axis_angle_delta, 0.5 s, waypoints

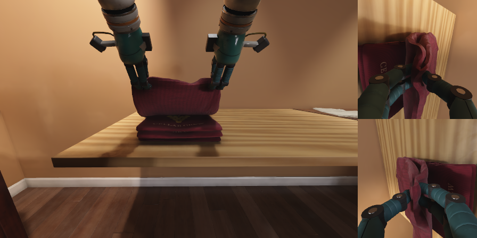R 568 -107 184, 74 -1 -67, -67 1 -74, 3, tips 0 -14 146, 12 7 147, -12 6 147. L 565 102 185, 74 -1 -67, 67 1 74, 3, tips 0 12 146, 12 -8 148, -12 -8 147. Base. Head 0 14. Camera 189 0 165, 97 0 -24, 0 -100 0

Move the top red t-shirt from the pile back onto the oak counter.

right position: 10.1 -0.2 15.6; rotation: 0.01 1.00 -0.01 7.0; gripper: 0.0; thumb: 0.0 3.0 -1.7; index: 0.0 -2.4 -1.3; middle: 0.0 -2.3 -1.3
left position: 10.1 -0.1 15.5; rotation: 0.01 1.00 -0.01 7.1; gripper: 0.0; thumb: 0.0 -3.0 -1.7; index: 0.0 2.4 -1.4; middle: 0.0 2.4 -1.2
head: 0.0 -0.2
